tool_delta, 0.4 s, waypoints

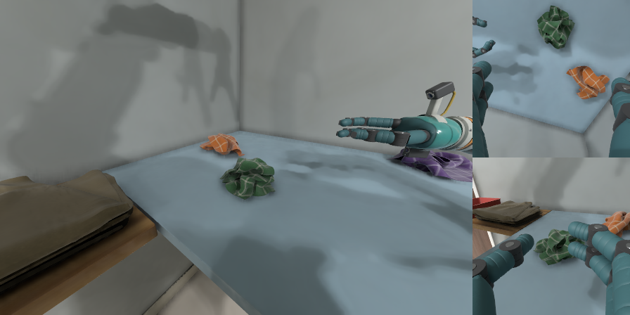R 225 67 301, -98 1 18, 18 1 98, 35, tips 0 -27 145, 12 25 147, -12 25 147. L 46 -188 366, 1 100 0, -95 1 32, 126, tips 0 73 147, 12 -69 149, -12 -70 148. Base. Head 10 22. Camera 172, 0 38 93, 100 0 0

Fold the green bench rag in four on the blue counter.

R500500500500500500501t500500500i500500500m500500500 L500500512500500508481t500489498i500507498m500509499
